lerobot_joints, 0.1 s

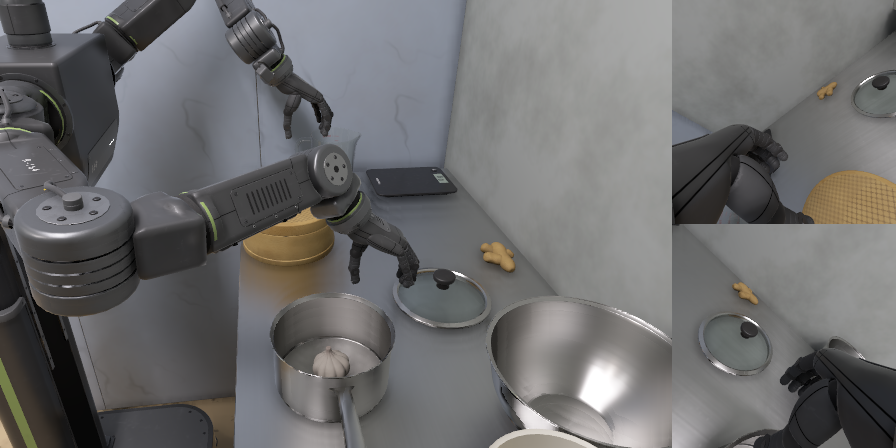R joints 81 63 -85 105 -121 62 -131, 569 -285 136, -1 0 -100, 100 1 -1, 58, tips 13 4 105, 18 75 105, 3 75 105, -11 77 102, -23 78 91. L joints 131 24 -120 116 81 -69 101, 494 54 250, 0 0 -100, -98 -17 0, 60, tips 12 -3 104, 18 -75 105, 3 -75 106, -10 -76 102, -23 -75 91. Torso joints 789. Camera 405 -885 570, 14 86 -49, 99 -15 2
{"right_j1.pos": 81.0, "right_j2.pos": 62.9, "right_j3.pos": -84.6, "right_j4.pos": 105.0, "right_j5.pos": -121.4, "right_j6.pos": 62.1, "right_j7.pos": -131.3, "right_grip.pos": 72, "right_thumb_x.pos": 13.0, "right_thumb_y.pos": 4.4, "right_thumb_z.pos": 104.7, "right_index_x.pos": 17.7, "right_index_y.pos": 74.6, "right_index_z.pos": 105.2, "right_middle_x.pos": 3.2, "right_middle_y.pos": 75.0, "right_middle_z.pos": 105.3, "right_ring_x.pos": -10.6, "right_ring_y.pos": 76.5, "right_ring_z.pos": 102.4, "right_little_x.pos": -23.1, "right_little_y.pos": 77.8, "right_little_z.pos": 90.7, "left_j1.pos": 130.9, "left_j2.pos": 23.7, "left_j3.pos": -119.9, "left_j4.pos": 115.7, "left_j5.pos": 80.9, "left_j6.pos": -68.8, "left_j7.pos": 101.3, "left_grip.pos": 74, "left_thumb_x.pos": 12.3, "left_thumb_y.pos": -2.6, "left_thumb_z.pos": 104.5, "left_index_x.pos": 17.5, "left_index_y.pos": -75.1, "left_index_z.pos": 105.5, "left_middle_x.pos": 3.2, "left_middle_y.pos": -75.3, "left_middle_z.pos": 105.6, "left_ring_x.pos": -10.2, "left_ring_y.pos": -76.1, "left_ring_z.pos": 102.0, "left_little_x.pos": -23.2, "left_little_y.pos": -75.4, "left_little_z.pos": 91.2, "t1.pos": 788.7}

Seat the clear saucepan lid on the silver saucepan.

{"right_j1.pos": 82.2, "right_j2.pos": 49.4, "right_j3.pos": -84.3, "right_j4.pos": 91.2, "right_j5.pos": -121.9, "right_j6.pos": 63.0, "right_j7.pos": -132.3, "right_grip.pos": 75, "right_thumb_x.pos": 13.0, "right_thumb_y.pos": 2.6, "right_thumb_z.pos": 104.8, "right_index_x.pos": 17.7, "right_index_y.pos": 75.4, "right_index_z.pos": 105.3, "right_middle_x.pos": 3.7, "right_middle_y.pos": 76.0, "right_middle_z.pos": 105.3, "right_ring_x.pos": -10.7, "right_ring_y.pos": 76.8, "right_ring_z.pos": 102.4, "right_little_x.pos": -23.0, "right_little_y.pos": 77.9, "right_little_z.pos": 91.0, "left_j1.pos": 131.0, "left_j2.pos": 23.7, "left_j3.pos": -119.9, "left_j4.pos": 115.8, "left_j5.pos": 81.0, "left_j6.pos": -68.8, "left_j7.pos": 101.4, "left_grip.pos": 75, "left_thumb_x.pos": 12.4, "left_thumb_y.pos": -2.7, "left_thumb_z.pos": 104.5, "left_index_x.pos": 17.5, "left_index_y.pos": -75.3, "left_index_z.pos": 105.5, "left_middle_x.pos": 3.2, "left_middle_y.pos": -75.5, "left_middle_z.pos": 105.6, "left_ring_x.pos": -10.2, "left_ring_y.pos": -75.6, "left_ring_z.pos": 102.0, "left_little_x.pos": -23.1, "left_little_y.pos": -75.1, "left_little_z.pos": 91.2, "t1.pos": 788.7}
